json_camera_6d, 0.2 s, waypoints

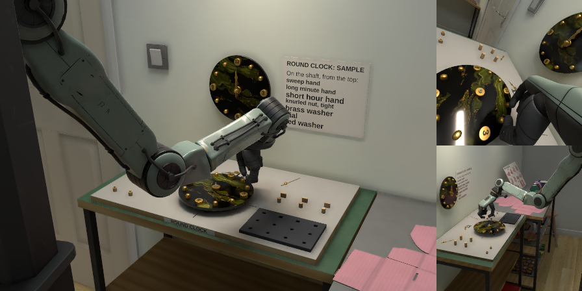R 84 96 1345, 2 93 38, -27 -36 89, 9, tips 22 36 129, 23 76 130, 8 52 89, -14 49 79. Base. Camera 1517, -2 -93 -38
{"arm": {"position": [0.084, 0.096, 1.345], "rotation": [-0.962, 0.119, -0.246, -0.273, -0.359, 0.893], "gripper": 0.009, "thumb": [0.022, 0.036, 0.129], "index": [0.023, 0.076, 0.130], "middle": [0.008, 0.052, 0.089], "ring": [-0.014, 0.049, 0.079]}, "base": [0.000, 0.000, 0.000]}

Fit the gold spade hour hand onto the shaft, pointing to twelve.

{"arm": {"position": [0.074, 0.075, 1.408], "rotation": [-0.991, 0.074, -0.111, -0.131, -0.388, 0.912], "gripper": 0.010, "thumb": [0.022, 0.035, 0.129], "index": [0.024, 0.076, 0.131], "middle": [0.008, 0.053, 0.089], "ring": [-0.014, 0.049, 0.079]}, "base": [0.000, 0.000, 0.001]}
